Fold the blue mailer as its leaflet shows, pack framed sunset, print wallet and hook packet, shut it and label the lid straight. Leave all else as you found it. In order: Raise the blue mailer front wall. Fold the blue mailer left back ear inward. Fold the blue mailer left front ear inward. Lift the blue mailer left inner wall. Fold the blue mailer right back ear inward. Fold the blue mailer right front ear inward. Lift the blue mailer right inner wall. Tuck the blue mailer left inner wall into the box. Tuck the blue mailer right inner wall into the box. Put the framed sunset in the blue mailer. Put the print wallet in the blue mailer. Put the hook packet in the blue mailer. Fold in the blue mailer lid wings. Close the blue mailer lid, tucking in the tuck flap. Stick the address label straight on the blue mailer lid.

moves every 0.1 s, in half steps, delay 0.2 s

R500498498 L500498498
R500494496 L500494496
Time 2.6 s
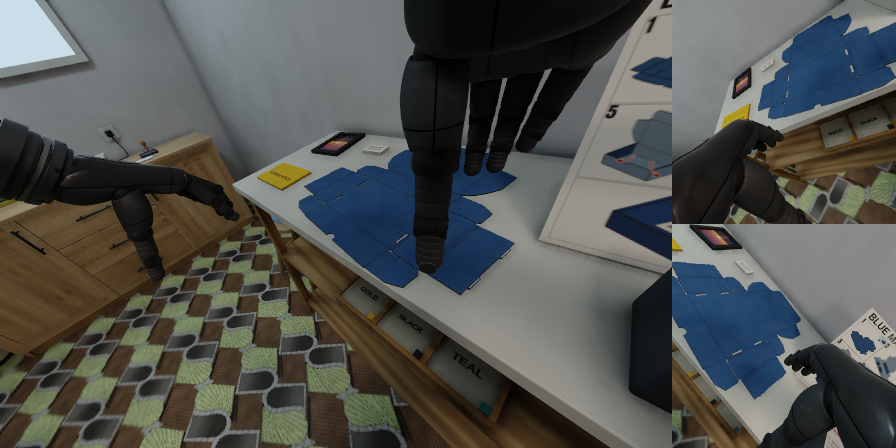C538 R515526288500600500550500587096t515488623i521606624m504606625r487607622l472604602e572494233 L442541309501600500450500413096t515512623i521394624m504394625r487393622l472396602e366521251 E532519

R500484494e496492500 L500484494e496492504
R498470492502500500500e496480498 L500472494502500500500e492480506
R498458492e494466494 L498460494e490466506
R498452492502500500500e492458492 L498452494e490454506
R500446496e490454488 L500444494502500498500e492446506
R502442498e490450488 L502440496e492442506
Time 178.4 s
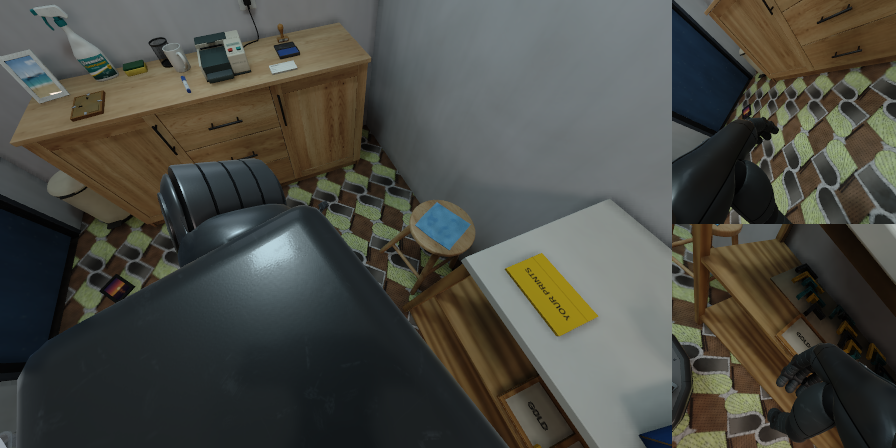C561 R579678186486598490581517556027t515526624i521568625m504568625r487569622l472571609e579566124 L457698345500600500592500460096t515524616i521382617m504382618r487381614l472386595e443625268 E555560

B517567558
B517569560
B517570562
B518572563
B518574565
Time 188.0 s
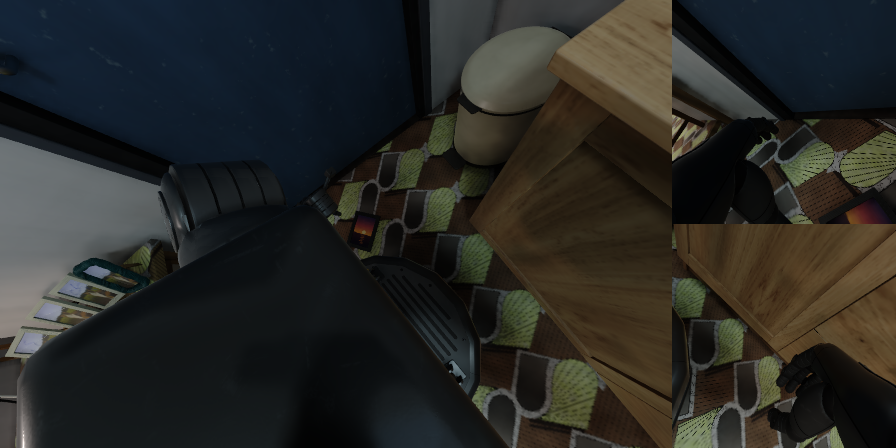C564 R542655157486598489577517562027t515526624i521568625m504568625r487569622l472571609e570545115 L409676308500600500594500467096t515524616i521382617m504382618r487381614l472386595e390591243 E555560

hold
hold
hold
hold
hold
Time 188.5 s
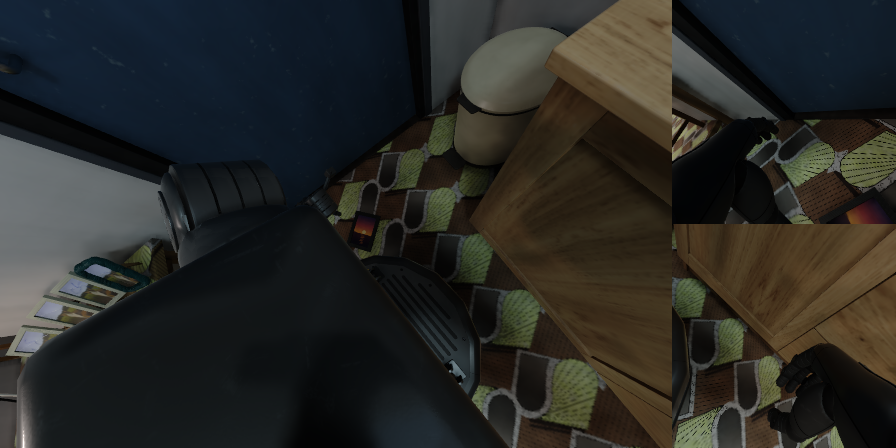C563 R541656158486598489577517561027t515526624i521568625m504568625r487569622l472571609e570545116 L409676308500600500594500467096t515524616i521382617m504382618r487381614l472386595e390591245 E555560

L516532492500500498500t500506497i500495496m500494496r500495496l499494494e512516504
L532566485498500496500t500511491i500489491m500490492r500492494l498490489e514526524
L542588479498500494500t500510492i500489491m500490492r500492494l498491490e525538529
L542588481498500494500m500493494r500492494l498494493e534542521
L542588477498498494500t500502497e542546513
L542588477l499497496e535542529
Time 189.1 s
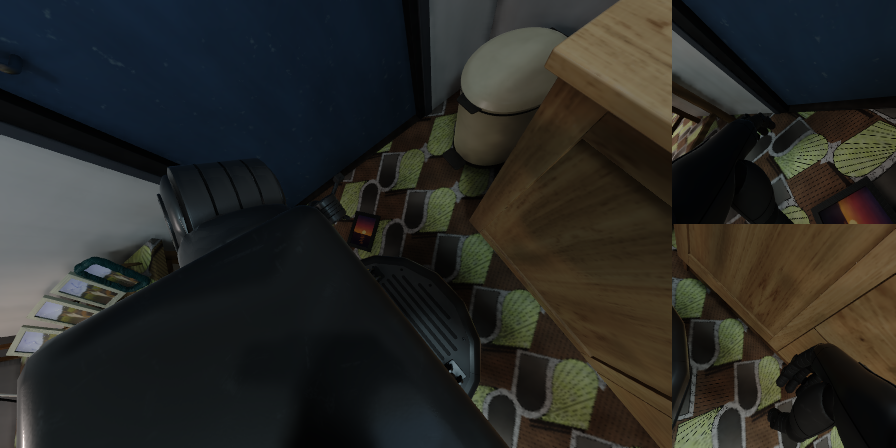C563 R541656158486598489577517561027t515526624i521568625m504568625r487569622l472571609e570545116 L414686306502600500594498466096t515534609i521373609m504373611r487374609l471379588e392595248 E555560

L538586481498500496500l499497496e535538533
L534588485498500494500e543540527
L528592485496500494500e550540523
L524596484496500494500e545538539
L516596490498500494500e547538545
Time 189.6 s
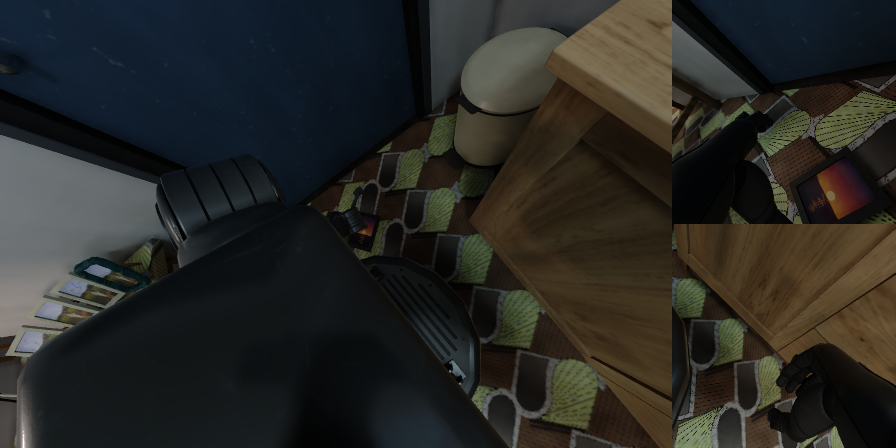C563 R541656158486598489577517561027t515526624i521568625m504568625r487569622l472571609e570545116 L424707301506600498594494467096t515536606i521370607m504369608r487369605l470377586e402606253 E555560

L510596492e557538541
L508598492498500496500
L508592492498500496500
L504560494
hold
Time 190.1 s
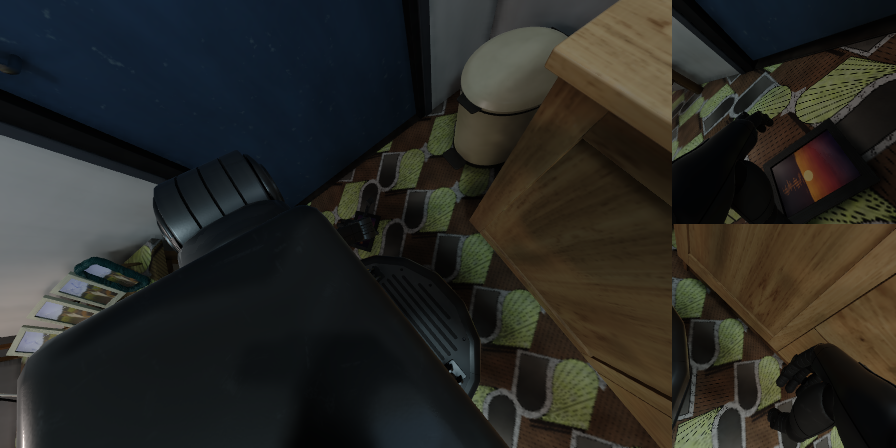C563 R541656158486598489577517561027t515526624i521568625m504568625r487569622l472571609e570545116 L428731298510599497594489467096t515536606i521370607m504369608r487369605l470377585e416615262 E555560

hold
hold
hold
hold
L498498498
hold
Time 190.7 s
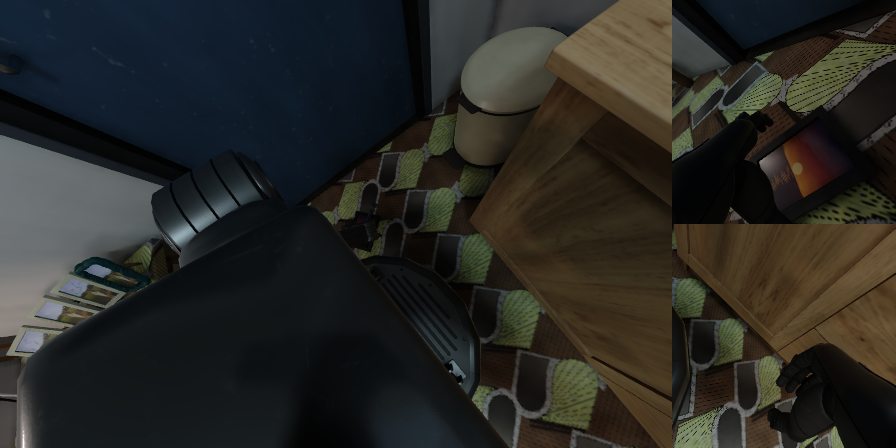C563 R541656158486598489577517561027t515526624i521568625m504568625r487569622l472571609e570545116 L429739298511599496594488467096t515536606i521370607m504369608r487369605l470376585e424618265 E555560

hold
hold
L498512502
L498526502
L498534504
L500534504
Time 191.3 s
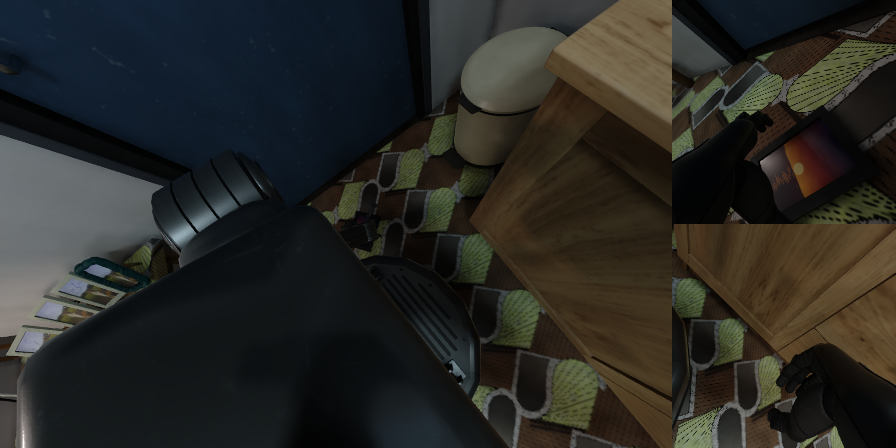C563 R541656158486598489577517561027t515526624i521568625m504568625r487569622l472571609e570545116 L428739298511599496594488467096t515536606i521370607m504369608r487369605l470376585e424618265 E555560

L500528502
L502522500
L502518498
L502514500
L504508498498500500500
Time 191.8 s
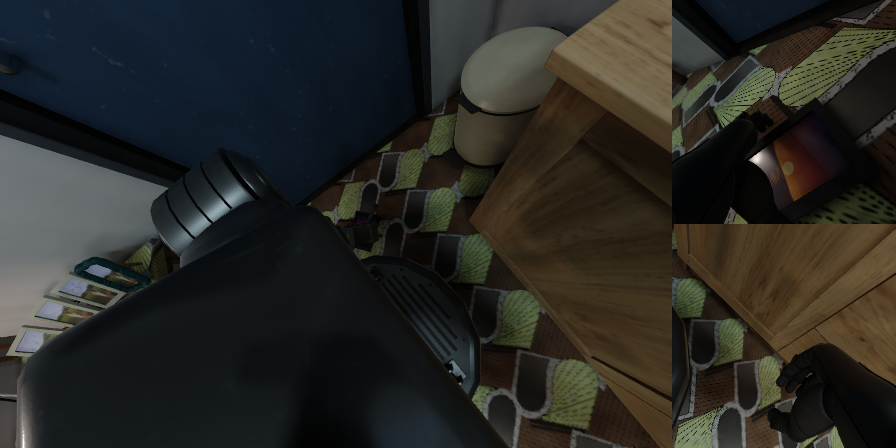C563 R541656158486598489577517561027t515526624i521568625m504568625r487569622l472571609e570545116 L428747298511599496594488467096t515536606i521370607m504369608r487369605l470376585e436621272 E555560

L506504498e532500519
Le518500508
Le510500504
Le502498500
L500498500e500498500
